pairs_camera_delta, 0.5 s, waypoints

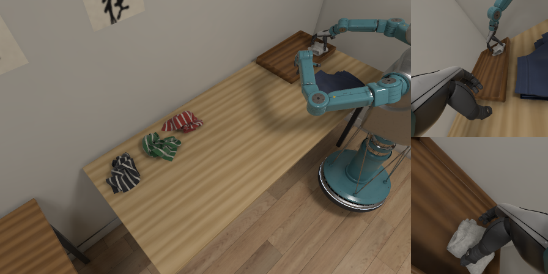R 798 -645 2002, 1 61 79, -66 -59 47, 91, tips 15 -6 125, 21 100 126, 4 100 126. L 541 -402 1664, 4 49 87, -11 87 -48, 46, tips 15 -17 124, 21 -77 125, 4 -77 125. Base. Camera 1223, -2 -63 -78

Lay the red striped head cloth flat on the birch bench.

R: position x=+5 y=-28 z=-60 rotation rx=+5.5 ry=-4.1 rz=+3.2 thumb thumb_x=+0 thumb_y=+0 thumb_z=+0 index index_x=+0 index_y=-1 index_z=+0 middle middle_x=+0 middle_y=+0 middle_z=+0 | L: position x=+0 y=+0 z=+0 grip=-1 thumb thumb_x=+0 thumb_y=+0 thumb_z=+0 index index_x=+0 index_y=+0 index_z=+0 middle middle_x=+0 middle_y=+0 middle_z=+0 | base forward=+0 left=+0 turn_left=+0.0
